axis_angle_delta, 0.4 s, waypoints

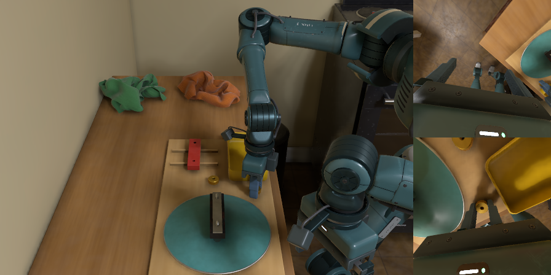R 400 -200 24, 0 0 -100, -73 -68 0, 25. L 514 174 193, 0 0 -100, 0 -100 0, 110. Base. Camera 874 495 752, -36 -74 -57, -90 44 -1

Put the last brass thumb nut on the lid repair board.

right position: 0.0 0.0 -0.1; rotation: 0.03 0.43 0.90 0.3; gripper: 4.0
left position: 0.0 0.0 0.0
base: 0.0 0.0 0.0
